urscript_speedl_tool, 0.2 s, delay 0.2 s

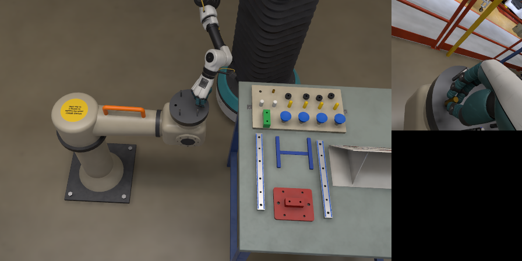R 71 1636 1021, -1 100 -6, -53 -6 -85, 3, tips 15 38 124, 24 57 125, 6 56 125, -10 43 56, -22 42 51. Base. Camera 2524, 2 88 47, 100 -2 0

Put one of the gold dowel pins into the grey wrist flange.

speedl(in_tool([0.000, -0.001, 0.034, 0.00, 0.00, 0.00]), a=5)
rq_move(255)
set_thumb([0.000, 0.000, 0.000])
set_index([0.000, 0.000, 0.000])
set_middle([0.000, 0.000, 0.000])
set_ring([0.000, 0.000, 0.000])
set_little([0.000, 0.000, 0.000])
set_base([0.000, 0.000, 0.00])
